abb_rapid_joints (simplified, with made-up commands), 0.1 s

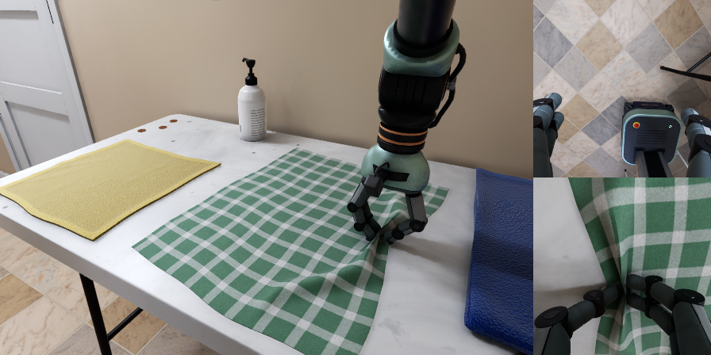R joints -45 73 64 103 -43 -78, 188 -701 754, 2 1 -100, 78 62 2, 9, tips 0 -14 142, 12 13 144, -12 12 144. L joints 24 0 76 0 -100 90, 544 238 808, 0 0 -100, 0 -100 0, 126, tips 0 75 145, 12 -74 147, -12 -74 147. Torso joints 750. Camera -177 -426 1078, 86 -22 -47, -25 -97 -2
T_ROB_R: MoveAbsJ [-45.4,73.4,63.9,103.1,-42.6,-77.8], v10, fine, tool0;
T_ROB_R: g_MoveTo 8.9;
T_ROB_R: Set_thumb [0.0,-13.6,142.1];
T_ROB_R: Set_index [11.5,12.5,143.6];
T_ROB_R: Set_middle [-11.5,12.3,143.8];
T_ROB_L: MoveAbsJ [23.9,-0.1,75.9,-0.1,-99.9,90.0], v10, fine, tool0;
T_ROB_L: g_MoveTo 126.1;
T_ROB_L: Set_thumb [0.0,75.2,145.4];
T_ROB_L: Set_index [11.5,-74.1,146.5];
T_ROB_L: Set_middle [-11.5,-74.1,146.5];
Set_torso [749.6];

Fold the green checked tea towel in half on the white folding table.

T_ROB_R: MoveAbsJ [-43.0,71.7,62.9,101.9,-44.2,-78.7], v100, fine, tool0;
T_ROB_R: g_MoveTo 3.5;
T_ROB_R: Set_thumb [0.0,-9.6,142.1];
T_ROB_R: Set_index [11.5,11.2,143.7];
T_ROB_R: Set_middle [-11.5,11.0,143.9];
T_ROB_L: MoveAbsJ [24.0,-0.2,75.9,-0.3,-100.0,90.0], v10, fine, tool0;
